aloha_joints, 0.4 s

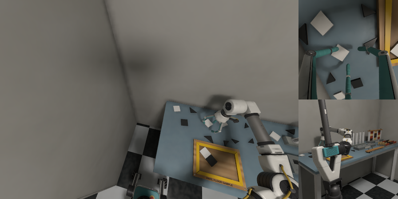R joints 123 54 -105 68 -80 94 57, 680 -382 44, -1 0 -100, -73 69 1, 74, tips 0 -43 199, 37 22 199, -37 21 200. Torso joints 160. Base. Camera 281 7 860, 54 13 -83, 23 -97 -1
[2.148, 0.937, -1.834, 1.189, -1.397, 1.636, 0.991, 0.42, 0.000, -0.043, 0.199, 0.037, 0.022, 0.199, -0.037, 0.021, 0.200, 0.160, 0.000, 0.000, 0.000]

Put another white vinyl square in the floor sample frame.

[2.110, 0.858, -1.833, 1.050, -1.397, 1.610, 0.999, 0.42, 0.000, -0.044, 0.199, 0.038, 0.022, 0.199, -0.037, 0.021, 0.200, 0.160, 0.000, 0.000, 0.000]
